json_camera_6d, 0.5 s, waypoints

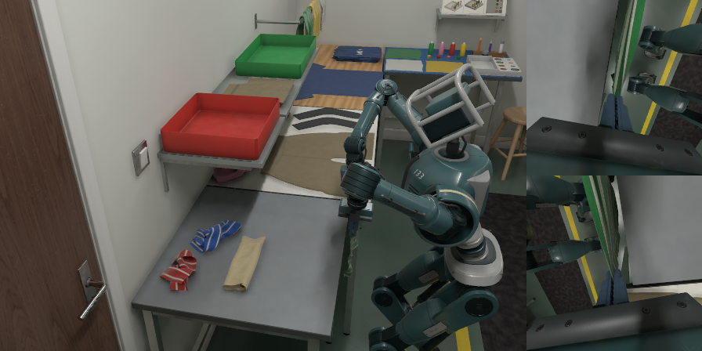R 361 76 1862, 14 89 43, -97 3 25, 2. L 309 194 1669, -1 83 56, 96 15 -21, 2. Base. Camera 1095, -3 -86 -51
{"right": {"position": [0.361, 0.076, 1.862], "rotation": [-0.210, 0.448, -0.869, -0.968, 0.029, 0.249], "gripper": 0.002}, "left": {"position": [0.309, 0.194, 1.669], "rotation": [0.263, -0.539, 0.800, 0.965, 0.153, -0.214], "gripper": 0.002}, "base": [0.000, 0.000, 0.000]}

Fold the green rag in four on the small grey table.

{"right": {"position": [0.328, 0.099, 1.884], "rotation": [-0.204, 0.447, -0.871, -0.973, 0.002, 0.229], "gripper": 0.000}, "left": {"position": [0.283, 0.220, 1.691], "rotation": [0.262, -0.537, 0.802, 0.965, 0.155, -0.211], "gripper": 0.003}, "base": [0.000, 0.000, 0.000]}
